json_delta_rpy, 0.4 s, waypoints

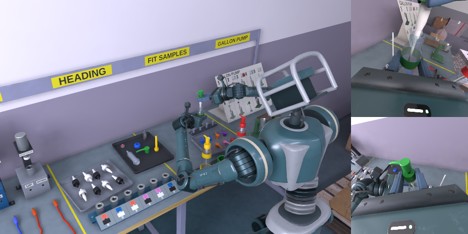R 576 1 293, 80 45 -39, 49 -87 0, 30. L 578 -7 183, 33 -91 -24, -94 -34 0, 42. Base. Camera -538 955 1052, 70 -50 -51, -58 -82 0

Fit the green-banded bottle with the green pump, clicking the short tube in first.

{"right": {"position": {"x": -1.6, "y": -0.7, "z": -23.9}, "rotation": {"roll": 0.1, "pitch": 0.3, "yaw": 0.0}, "grip": 0.00}, "left": {"position": {"x": -0.2, "y": 0.6, "z": 0.5}, "rotation": {"roll": 0.0, "pitch": -0.1, "yaw": -0.8}, "grip": 0.30}, "base": {"forward": -0.2, "left": -0.4, "turn_left": 0.0}}
